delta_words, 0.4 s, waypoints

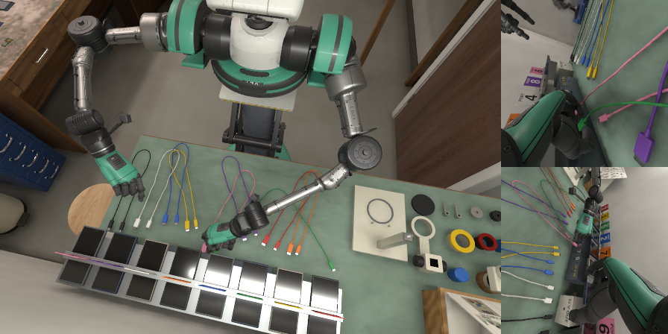R -362 709 252, -24 91 -34, 84 2 -54, 51, tips 15 2 125, 15 92 126, 6 44 74, -10 40 66, -22 38 60. L -111 871 110, -13 86 -49, 98 3 -21, 13, tips 17 -27 107, 17 -67 108, 6 -43 72, -10 -41 62, -21 -39 58. Base. Camera 909, 0 91 42, 100 0 0

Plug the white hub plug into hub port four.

R left 40 down 68 near 32 tipnear 4 ccw 12 tipleft 6 close 7t500501500i500498500m500500501r500501500l500501499 L right 31 up 40 away 14 tipaway 1 ccw 2 open 2t500502499i500498500m499500502r500500503l500500501 B500500500
